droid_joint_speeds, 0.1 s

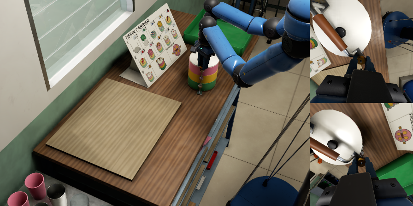R joints -7 41 57 0 -99 -72, 662 -140 1038, 0 0 -100, 98 -18 0, 25. L joints -23 30 77 0 -107 -78, 567 12 1036, 0 0 -100, -98 18 0, 25. Torso joints 832. Base. Camera -258 1217 2122, 50 -53 -68, -72 -69 0

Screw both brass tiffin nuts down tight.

[0.01, -0.02, 0.03, 0.02, 0.00, -0.43, 0.57, 0.00, 0.00, 0.01, 0.00, 0.00, 0.40, 0.58, 0.000, 0.000, 0.000, 0.00]
